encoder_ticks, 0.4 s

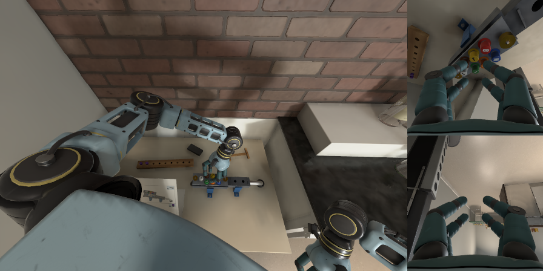R joints 58 66 -94 127 88 -100 136, 191 -268 1063, -61 -20 -76, 31 -95 0, 26, tips 18 -21 131, 19 21 131, -19 20 131, -19 -21 131. L joints 70 30 -103 92 -92 85 -46, 350 133 994, -39 14 -91, -33 -95 0, 26, tips 19 21 131, 19 -21 131, -19 -20 131, -19 21 131. Torso joints 924. Base. Camera 118 37 1617, 52 31 -80, 50 -86 0
2709,2798,981,3488,3048,907,3600,26,18,-21,131,19,21,131,-19,20,131,-19,-21,131,2839,2390,873,3089,1004,3014,1527,26,19,21,131,19,-21,131,-19,-20,131,-19,21,131,924,0,0,2048

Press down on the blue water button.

2709,2797,981,3489,3048,907,3601,26,18,-21,131,19,22,131,-19,20,131,-19,-21,131,2830,2333,880,3080,1012,3020,1572,25,19,21,131,19,-21,131,-19,-21,131,-19,21,131,924,0,0,2048
